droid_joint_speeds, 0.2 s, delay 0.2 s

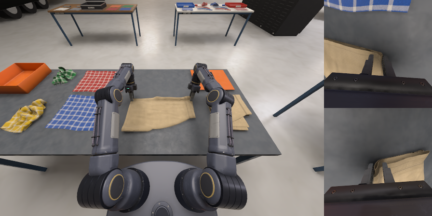R joints 5 72 12 25 -23 103 -86, 619 -223 843, -34 13 -93, -94 0 34, 22. L joints 0 72 -4 27 -16 101 -88, 616 229 844, -34 0 -94, 94 0 -34, 22. Torso joints 452. Base. Head 0 52. Camera 50 0 1459, 61 0 -79, 0 -100 0

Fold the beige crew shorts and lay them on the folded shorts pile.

[-0.03, -0.03, 0.00, -0.11, -0.01, -0.06, -0.05, 0.80, -0.01, 0.00, 0.00, -0.15, -0.01, -0.04, -0.03, 0.80, 0.000, 0.000, 0.000, 0.00, 0.00, 0.00]
